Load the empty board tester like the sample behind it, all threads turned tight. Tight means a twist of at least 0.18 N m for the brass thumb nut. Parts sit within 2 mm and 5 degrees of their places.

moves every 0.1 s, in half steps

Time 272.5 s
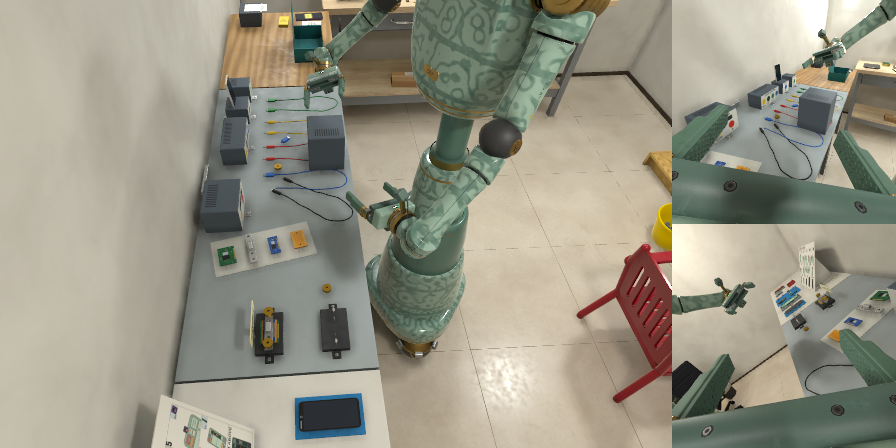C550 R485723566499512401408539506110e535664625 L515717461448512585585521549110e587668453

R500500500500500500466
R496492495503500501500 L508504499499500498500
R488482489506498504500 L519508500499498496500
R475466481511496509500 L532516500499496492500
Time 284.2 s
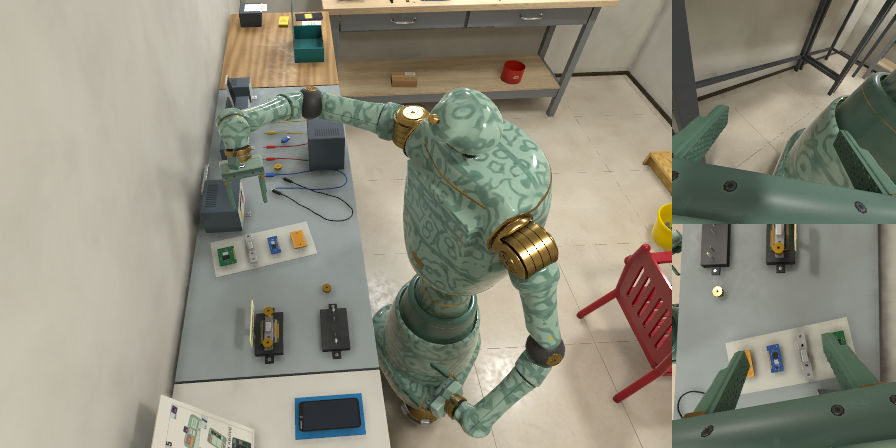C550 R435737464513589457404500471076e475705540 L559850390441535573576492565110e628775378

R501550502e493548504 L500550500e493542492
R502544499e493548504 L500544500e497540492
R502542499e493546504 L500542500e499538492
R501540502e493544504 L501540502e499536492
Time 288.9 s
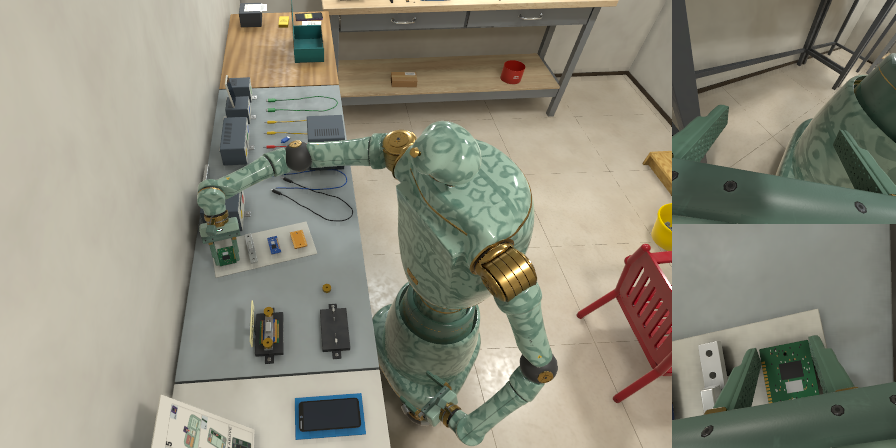C550 R412792455513589456404500471051e466739518 L558868390441535573576493565110e628791373

R500480500500500500490
R503458497
R521434487501502502500
R541426471502504506500
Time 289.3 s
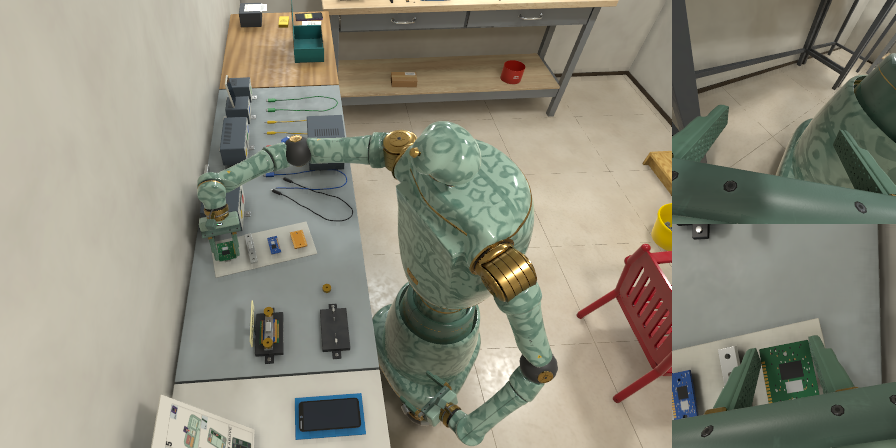C550 R415782453511589457404499472051e465735520 L558868390441535573576493565110e628791373

R561440456505506515500
R574466443510510524500
R579484439514514535500
R580494437516514541500
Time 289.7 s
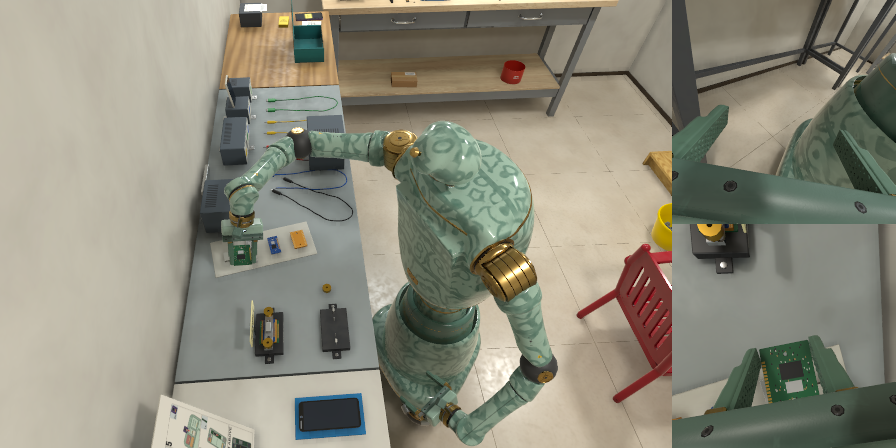C550 R430775441488593465404480479051e466733526 L558868390441535573576493565110e628791374

R582496436511514539500
R583496434508514529500
R587498432503512516500
R589498434500510506500e493504435
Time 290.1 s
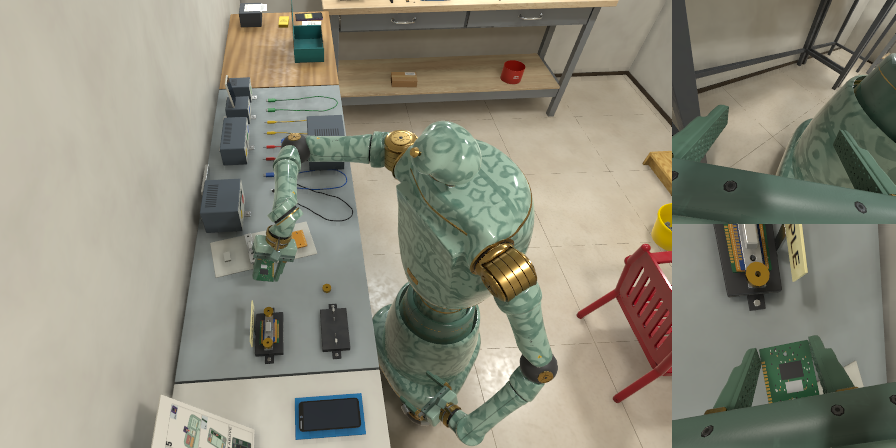C550 R445775428469591471408464486051e464731517 L558868390441535573576493565110e628791374

R591500433495506498500
R593500432492504490500
R595500432487502475500
R599500430483498462500
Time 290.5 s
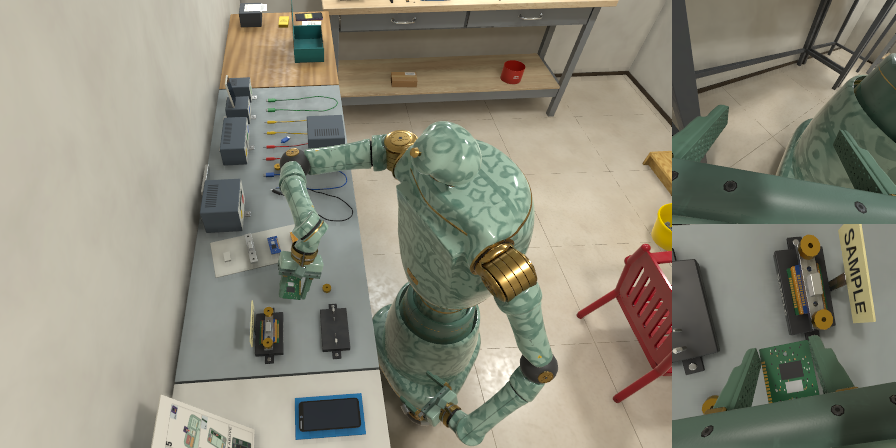C550 R468775412479591465404474491051e464733503 L558868390441535573576493565110e628791373

R601500430481498458500
R598500429482498460500
R596506429486498471500
R588512436492500482500
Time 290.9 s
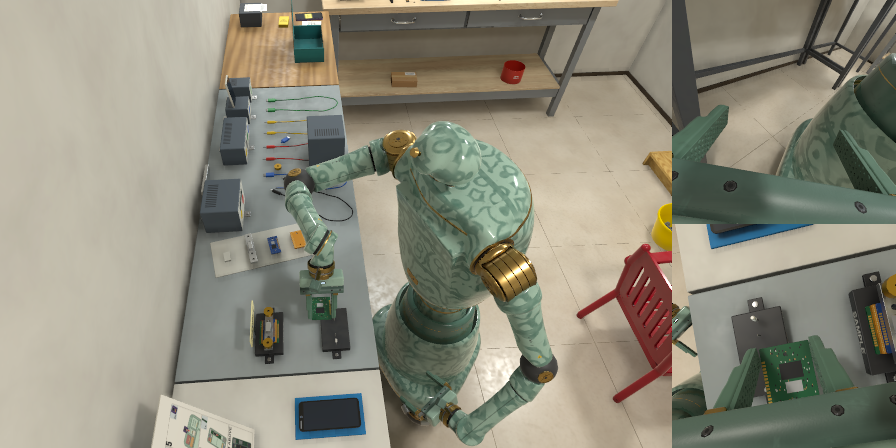C550 R488776397502590456400498492051e468743491 L558868390441535573576493565110e628791373

R563522455495500491500
R532528476497500497500e516530478
R512520492
hold
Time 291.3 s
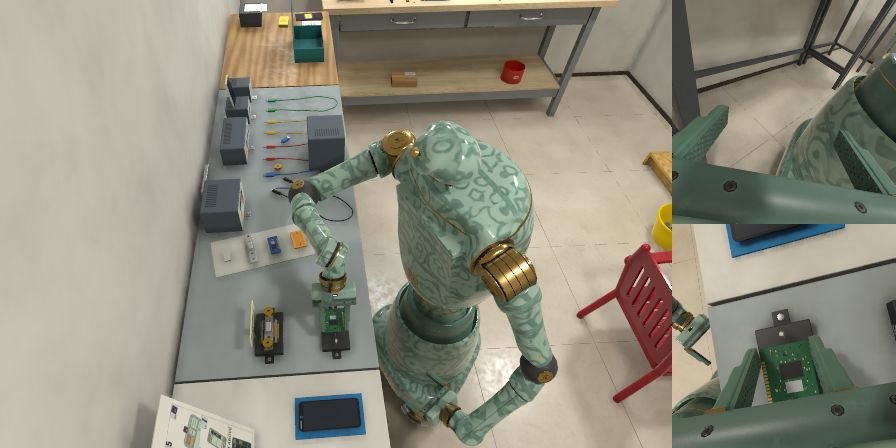C550 R495780392504589454400500492051e471748485 L558868390441535573576493565110e628791373

hold
R501500502
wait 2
R501512502
R501524502
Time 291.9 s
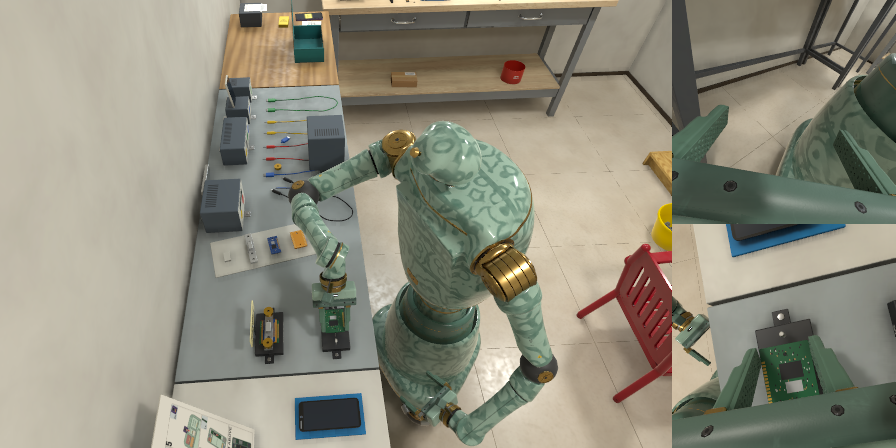C550 R495781392504589454400500492051e471748485 L558868390441535573576493565110e628791373

R501528502
R501526502
R503524501
R500522500
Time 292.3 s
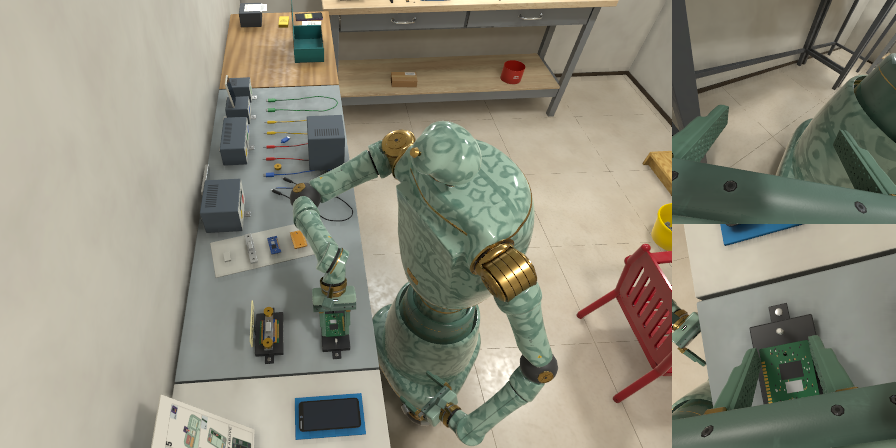C550 R495787392504589454400500492051e472752486 L558868390441535573576493565110e628791373

R500520500
R501518502
hold
R500502500
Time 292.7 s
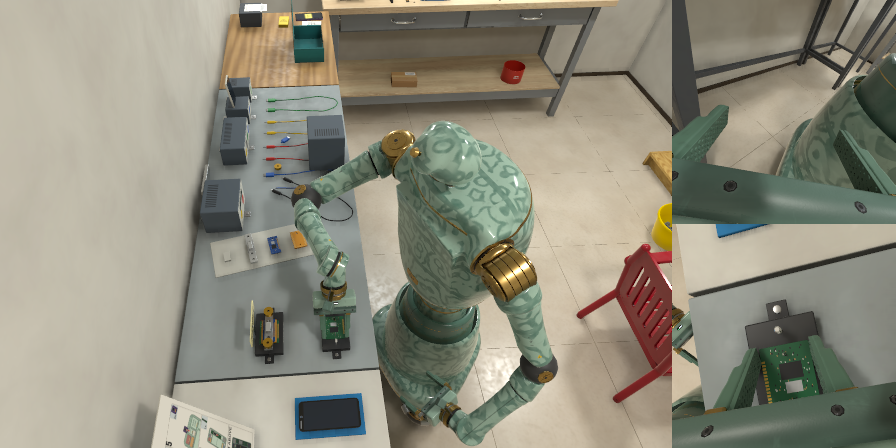C550 R495790392504589454400500492051e473754486 L559868390441535573576493565110e628791373

hold
L500500500
R500500500
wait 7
R500500500500500500511
hold
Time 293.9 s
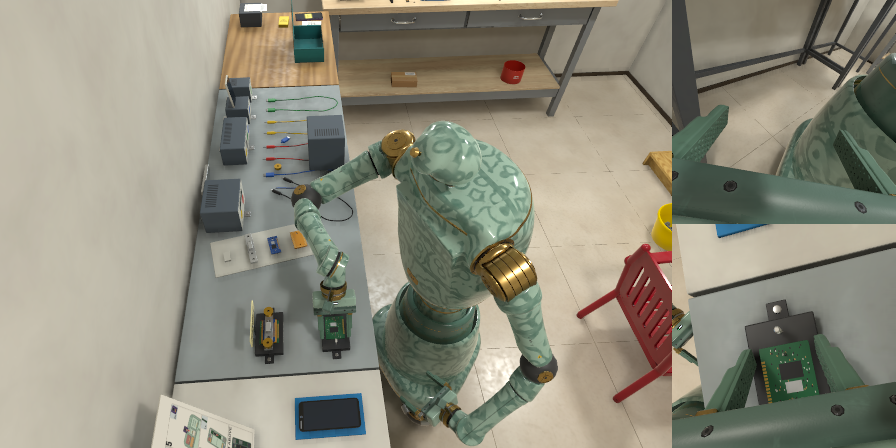C550 R495790392504589454400500492062e473754486 L558868390441535573576493565110e628791374

hold
R501488502
R501470502
R494448515502498499500
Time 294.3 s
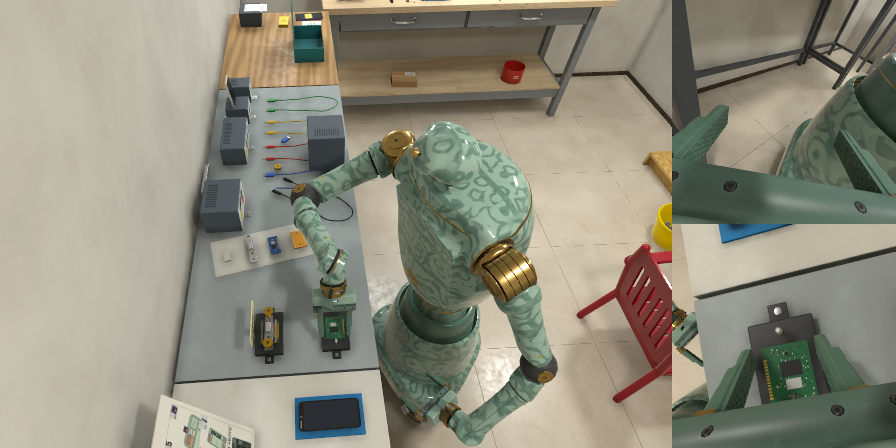C550 R495786393504589454400500492062e472752486 L558868390441535573576493565110e628791373

R488434538503498503504
R476438565506498511500
R466458588510500522500
R458478601515500533500
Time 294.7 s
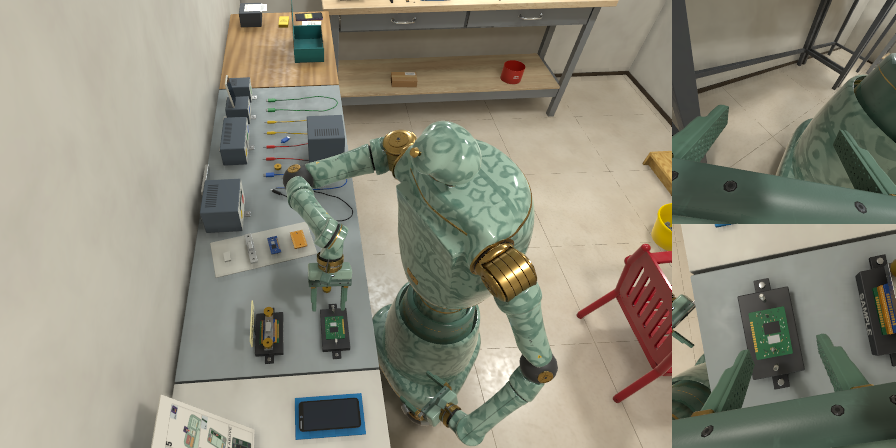C550 R489775408494591459401489491066e467742495 L558868390441535573576493565110e628791373

R455492604520502540500
R454498607519500536500
R458500607515496525500
R461500608512494511500e503486602
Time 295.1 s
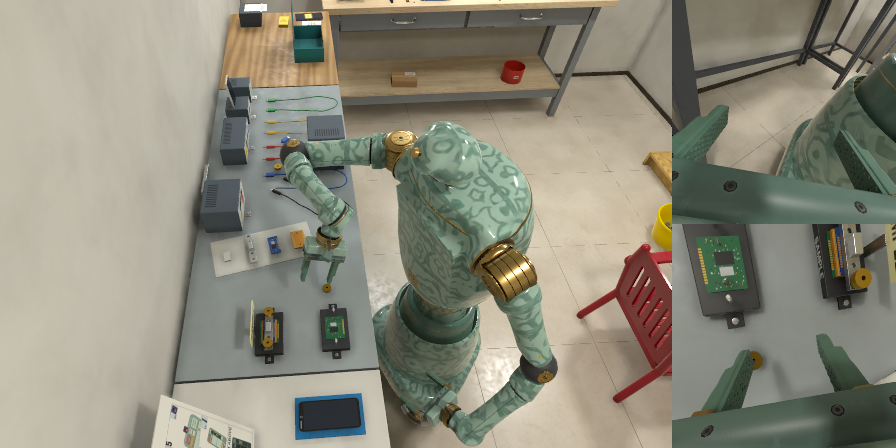C550 R480775430474591468406469487066e464731510 L558868390441535573576493565110e628791373

R462502606510494503500
R468502604506490492500
R471502601500486477500
R473502602494486464500
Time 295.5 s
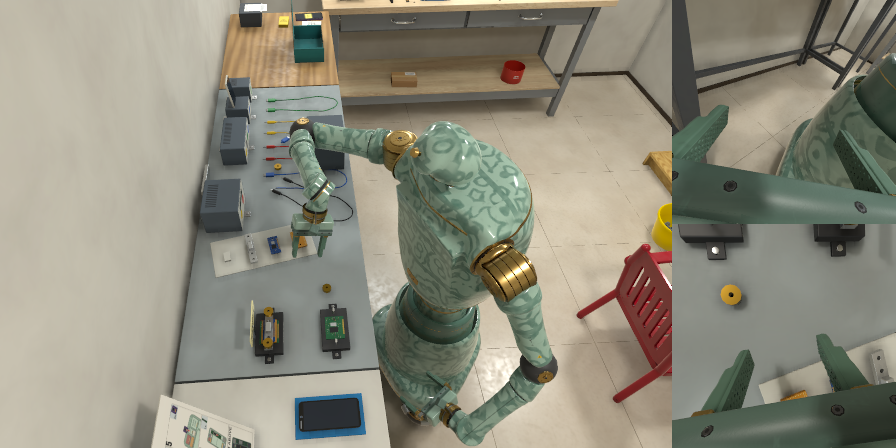C550 R473775452487594468404480479066e469731537 L559868390441535573576493565110e628791373

R475502599490486459500
R474504598493488467500
R473510596494490477500
R477518575497494486500
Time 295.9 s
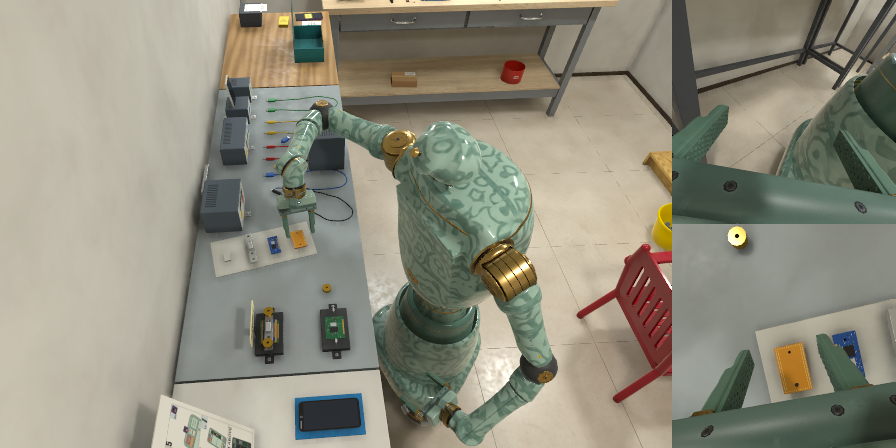C550 R467777472510592463404499472066e484731560 L558868390441535573576493565110e628791373

R485526548
R493524522502498499500
hold
hold
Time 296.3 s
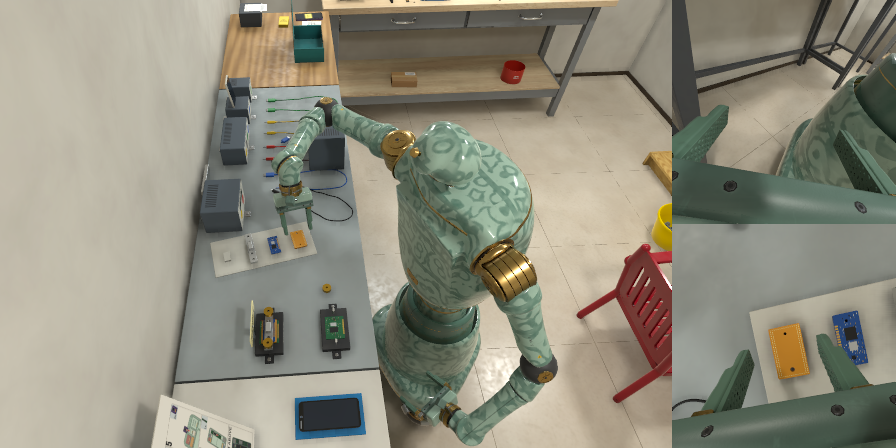C550 R466780477512592463404500471066e487731564 L558868390441535573576493565110e628791373

hold
hold
R500510500500500500485
R500522500
R500534500501500502500
